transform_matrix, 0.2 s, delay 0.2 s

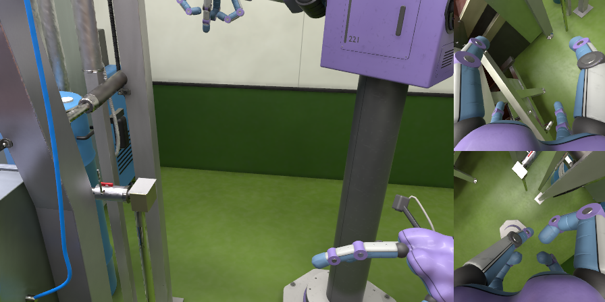R 397 -389 1246, 26 -3 -97, -79 -58 -19, 15, tips 0 0 179, 34 0 132, 0 34 132, -34 0 132. L 680 330 897, 45 -58 -68, -78 -62 1, 195, tips 0 110 179, 110 0 179, 0 -110 179, -110 0 179. Camera 1165 512 1413, -62 -65 -44, -73 69 0
right matrix: 0.559 -0.789 0.255 0.397 -0.811 -0.584 -0.029 -0.389 0.172 -0.191 -0.966 1.246; gripper: 0.015; thumb: 0.000 0.000 0.179; index: 0.034 0.000 0.132; middle: 0.000 0.034 0.132; ring: -0.034 0.000 0.132
left matrix: 0.430 -0.781 0.454 0.680 -0.527 -0.625 -0.576 0.330 0.733 0.008 -0.680 0.897; gripper: 0.195; thumb: 0.000 0.110 0.179; index: 0.110 0.000 0.179; middle: 0.000 -0.110 0.179; ring: -0.110 0.000 0.179

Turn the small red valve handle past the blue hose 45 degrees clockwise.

right matrix: 0.648 -0.717 0.256 0.441 -0.758 -0.640 0.126 -0.362 0.073 -0.276 -0.958 1.179; thumb: 0.000 0.001 0.178; index: 0.035 0.000 0.132
left matrix: 0.430 -0.781 0.453 0.680 -0.527 -0.625 -0.577 0.330 0.733 0.009 -0.680 0.897
